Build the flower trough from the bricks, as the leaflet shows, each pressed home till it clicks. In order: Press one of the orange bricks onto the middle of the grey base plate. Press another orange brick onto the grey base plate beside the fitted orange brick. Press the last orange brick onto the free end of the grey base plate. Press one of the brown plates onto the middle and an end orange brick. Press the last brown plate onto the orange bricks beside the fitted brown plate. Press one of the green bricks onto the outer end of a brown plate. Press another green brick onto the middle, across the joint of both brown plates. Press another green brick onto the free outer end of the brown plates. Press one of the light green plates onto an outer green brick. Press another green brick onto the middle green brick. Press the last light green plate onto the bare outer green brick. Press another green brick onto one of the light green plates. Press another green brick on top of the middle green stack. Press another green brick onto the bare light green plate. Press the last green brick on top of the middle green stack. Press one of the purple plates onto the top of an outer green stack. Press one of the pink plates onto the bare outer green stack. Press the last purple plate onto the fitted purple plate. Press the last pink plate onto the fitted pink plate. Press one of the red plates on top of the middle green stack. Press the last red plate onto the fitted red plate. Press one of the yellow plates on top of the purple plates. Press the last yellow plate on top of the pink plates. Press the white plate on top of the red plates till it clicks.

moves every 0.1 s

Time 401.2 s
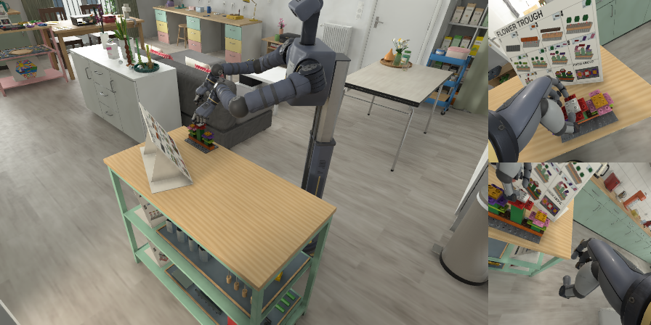C535 R444687671500600500414500449024t517519606i516574608m507543574r490540566l479539560e527645733 L445689615482597517568499573022t516479607i517428608m506455566r490458558l478460553e499634551

Lm500500506r500502506l501503504
Lm500500505r500501503l500501505
Lt501496500i500505500m500501505r500500505l500500504
L500499500t501495500
L500498500i500505500
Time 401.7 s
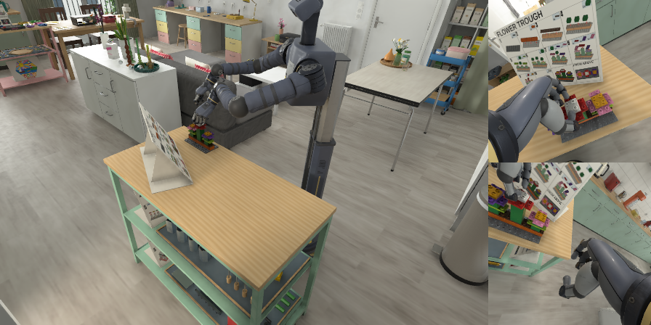C535 R444687671500600500414500449024t517519606i516574608m507543574r490540566l479539560e527645733 L445689615482597517568499573017t517476607i517432608m506456574r490460565l479461559e499634551

Lt501497500i501505500
Li501505500
L499501500t500498500i500505500
Lt500497500i500505500
L500502500t500496500i501505500
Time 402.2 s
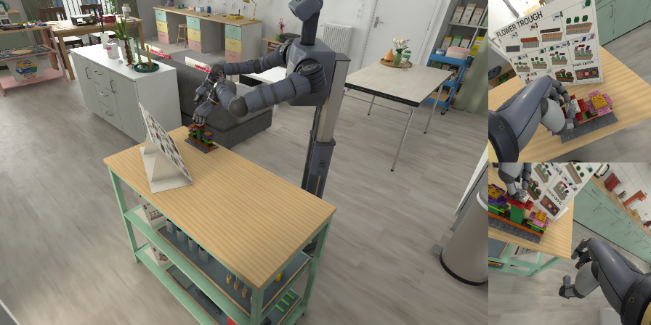C535 R444687671500600500414500449024t517519606i516574608m507543574r490540566l479539560e527645733 L444689616482597517568499573008t517471607i518440608m506456574r490460566l479461559e499634551

L500504500t500496500i501506500
L500507500t500496500i501505500
L500510500t500496500i500505500
L501513500t500496500i500505500
L501516500t500497500e501504502
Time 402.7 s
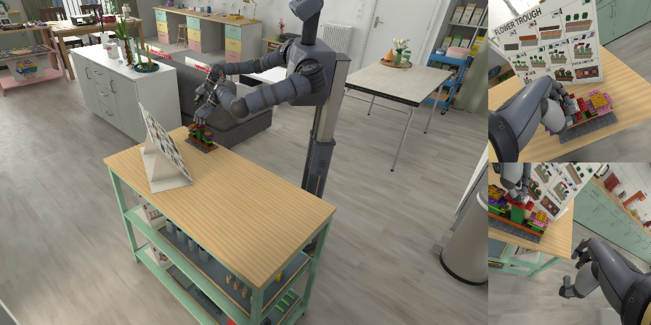C535 R444687671500600500414500449024t517519606i516574608m507543574r490540566l479539560e527645733 L444691615481597517568500574000t518465606i519448607m507456574r490460566l479461559e499636551

L501519500t500497500
R497502500500500500500 L501522500t500497501
L500522499t499497502
R496502500
L498514498
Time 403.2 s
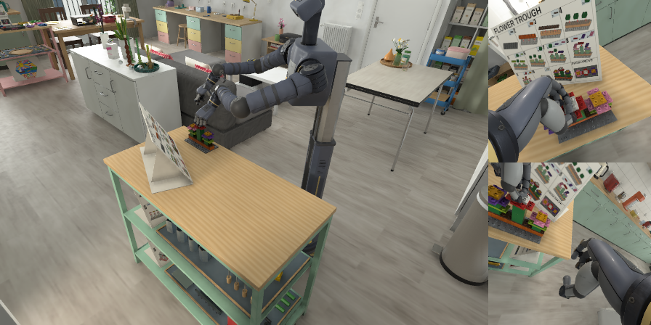C535 R445687671500600500414500449024t517519606i516574608m507543574r490540566l479539560e527645732 L445692616480596518568500573000t519462604i520450605m507456574r490460566l479461559e499636551

L498507498
L498500498
L498494499t499499500i500501500
L498492499t500494497i501506497m500500497r500500497l501499498
L500492500t501491495i502508495
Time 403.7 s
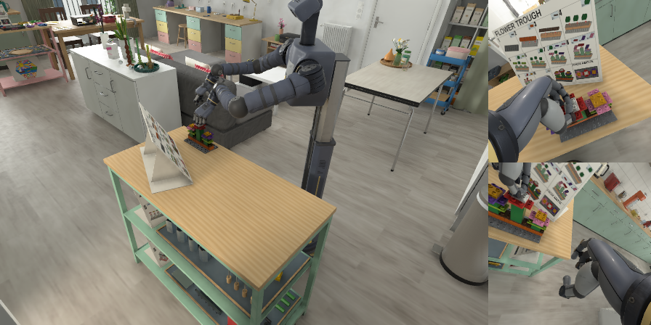C535 R443687671500600500414500449024t517519606i516574608m507543574r490540566l479539560e527645733 L444690616482597517568499573000t518461605i520451607m507456572r490460564l479461558e499635551

L501495499t501490495i502509495m500500497r500500497l501500497
Lt501489495m500500497r500500497l500500498
Lm500500497r500500497l500500498
R500501500 Lm500500497r500500497l500500498
L500500500l500500498
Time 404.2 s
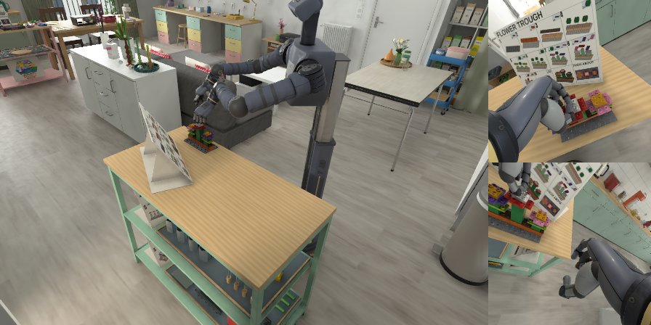C535 R444687671500600500414500449024t517519606i516574608m507543574r490540566l479539560e527645733 L444689615482597517568499573000t517460606i519450607m507456568r491460560l479461555e498634551

L500496501498500498500t501496497i501501497m499500500r499500500l501500500
L501491501497501497500t500509501i498486500m500501503r500499504l500500503
L506486500496503497500t499518500i497477500m500500505r500500504l500501503
L511482497496506498500t499520501i497479501m500500505r500500502l500501503e496486493
L516476495496511498500t499512501m500500504r500500502l500500502
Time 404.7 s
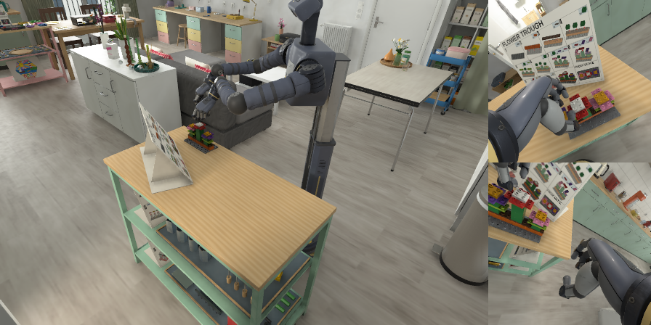C535 R444687671500600500414500449024t517519606i516574608m507543574r490540566l479539560e527645733 L447683615487598513571500570018t517476606i517430607m506456572r490460563l479461557e497630551

L520471493495514498500t499505500r500500502
L524469494495516498500t500502500m500500501r500500502l500500501
L527469496495516498500i500499500r500500502l500500501
L531470500495515498500e498480488
L533472503495514497500e497478494
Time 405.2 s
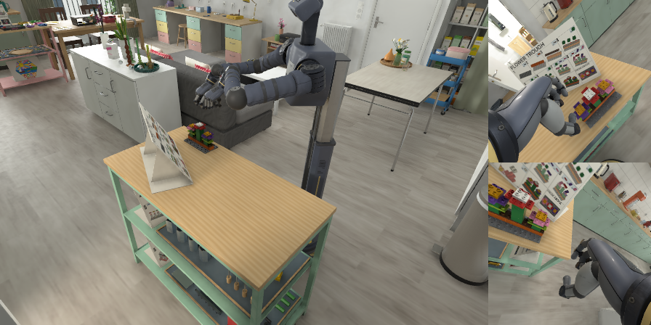C535 R444687671500600500414500449024t517519606i516574608m507543574r490540566l479539560e527645733 L463665613493600506589503545025t517481607i517425607m506457574r490460566l478461559e496621542

L532478506496513497500e496474499
L528484507496511496500e496471504
L521489506496507496500e496473506
Re500499501 L513493505497503496500e497482508
L507498503e499494505
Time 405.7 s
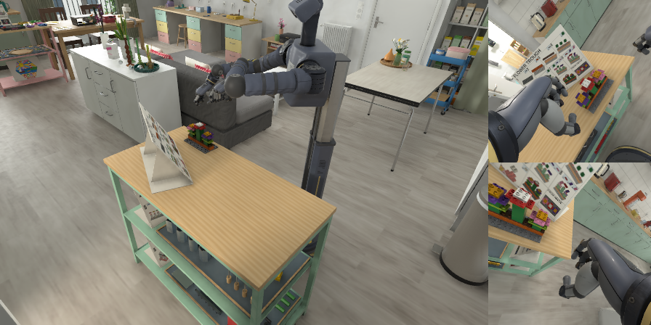C535 R444687671500600500414500449024t517519606i516574608m507543574r490540566l479539560e527646733 L474658616500600500595500532025t517481607i517425607m506457574r490460566l478461559e494608543

hold
hold
hold
hold
hold
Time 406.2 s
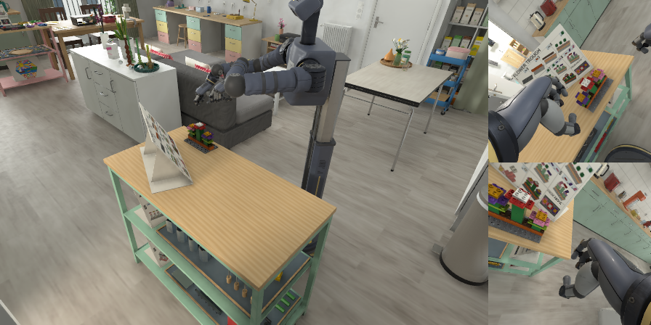C535 R444687671500600500414500449024t517519606i516574608m507543574r490540566l479539560e527644733 L475659616500600500595500532025t517481607i517425607m506457574r490460566l478461559e494608544

hold
hold
hold
hold
hold
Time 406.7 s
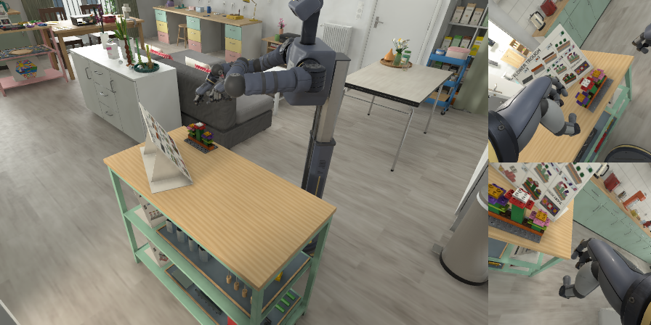C535 R444687671500600500414500449024t517519606i516574608m507543574r490540566l479539560e527644733 L474659616500600500595500532025t517481607i517425607m506457574r490460566l478461559e494608544

done
